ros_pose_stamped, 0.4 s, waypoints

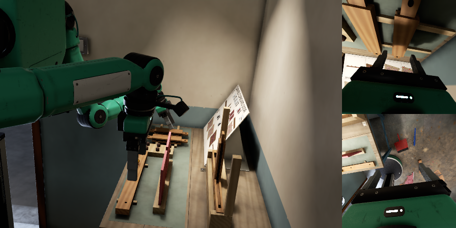R 480 -300 1139, 0 0 -100, 0 -100 0, 110. L 505 595 868, 52 0 -86, 1 100 0, 66. Base. Camera 585 -981 1519, -5 93 -35, 99 8 7
right_pose: {position: {x: 0.4797, y: -0.2995, z: 1.1386}, orientation: {x: -1.000, y: 0.000, z: 0.001, w: 0.000}}
right_gripper: {position: 0.1100}
left_pose: {position: {x: 0.5052, y: 0.5952, z: 0.8684}, orientation: {x: 0.004, y: 0.964, z: -0.002, w: 0.268}}
left_gripper: {position: 0.0663}
base: {forward: 0.0000, left: 0.0000, turn_left: 0.000}

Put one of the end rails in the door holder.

right_pose: {position: {x: 0.4798, y: -0.2999, z: 1.1384}, orientation: {x: -1.000, y: 0.000, z: 0.001, w: 0.000}}
left_pose: {position: {x: 0.5069, y: 0.5939, z: 0.8300}, orientation: {x: -0.003, y: 0.966, z: -0.001, w: 0.258}}
base: {forward: 0.0000, left: 0.0001, turn_left: 0.000}
